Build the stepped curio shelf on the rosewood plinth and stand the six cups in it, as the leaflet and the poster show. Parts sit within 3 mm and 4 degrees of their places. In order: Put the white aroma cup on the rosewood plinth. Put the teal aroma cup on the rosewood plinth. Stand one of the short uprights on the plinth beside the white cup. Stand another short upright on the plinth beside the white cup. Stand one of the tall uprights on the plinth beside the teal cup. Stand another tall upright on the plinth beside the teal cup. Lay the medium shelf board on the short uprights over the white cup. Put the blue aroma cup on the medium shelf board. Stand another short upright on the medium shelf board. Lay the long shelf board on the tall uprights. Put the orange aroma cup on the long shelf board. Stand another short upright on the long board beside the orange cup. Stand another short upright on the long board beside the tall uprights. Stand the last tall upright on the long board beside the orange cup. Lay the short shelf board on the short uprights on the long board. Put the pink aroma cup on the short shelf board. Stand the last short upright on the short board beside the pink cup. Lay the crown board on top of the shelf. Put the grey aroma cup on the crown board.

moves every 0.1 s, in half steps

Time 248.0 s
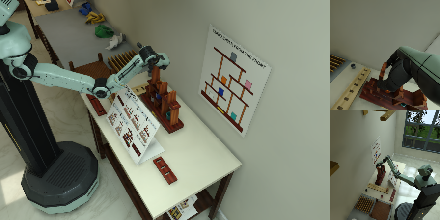C546 R499748579478591536585499553032t519521648i519590650m508555576r487552567e424756534

hold
R498494500
hold
hold
R500498498t501522496
hold
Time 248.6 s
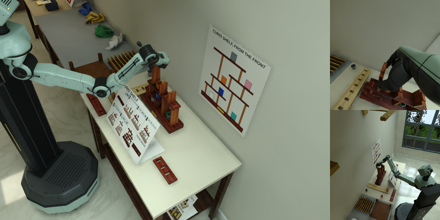C546 R499747579478591536585499553032t518521649i519590650m508555576r487552567e424754534

hold
R500500500
hold
R498502502
R498506504500502500500
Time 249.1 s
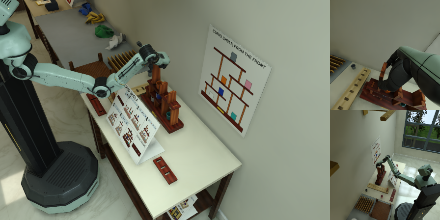C546 R499747579478591536585499553032t518521648i519590650m508555576r487552567e424754534

R498506506t503521496
R498504506500502502500
hold
R500502500
hold
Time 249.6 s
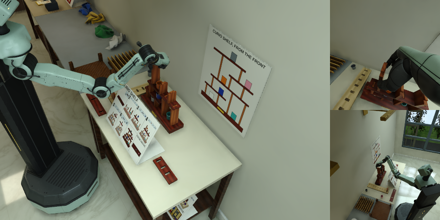C546 R499748580478590537586500552032t518521648i519590650m508555576r487552567e424755535

hold
hold
R500500500
R500506498
R500510498
R502510498
